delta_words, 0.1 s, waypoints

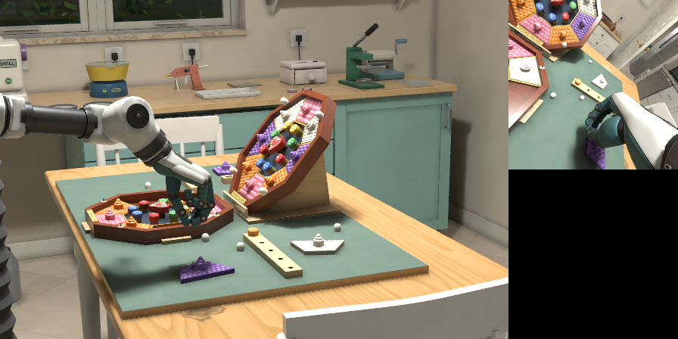R -127 453 1495, 0 100 0, 97 0 26, 0, tips 15 40 124, 24 54 125, 6 55 125, -9 40 64, -21 39 58. Base. Camera 1331, 0 24 97, 100 2 0

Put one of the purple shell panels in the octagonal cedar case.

R right 20 down 20 near 60 cw 3 open 34t500483501i500517500m500517500r500500501l500500501 B500500500
